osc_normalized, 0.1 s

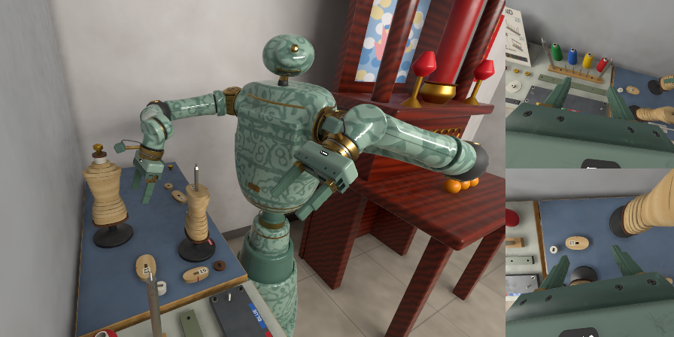R 523 -137 1057, 29 -9 -95, -12 -99 6, 79. L 452 351 1238, 73 -21 -65, -26 -96 1, 67. Base. Camera 806 567 1485, -68 -60 -42, -69 72 8

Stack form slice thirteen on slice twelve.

[0.041, 0.004, -0.026, -0.001, 0.046, -0.124, -0.44, 0.000, 0.000, 0.000, 0.000, 0.000, 0.000, -0.22, 0.000, 0.000, 0.000]
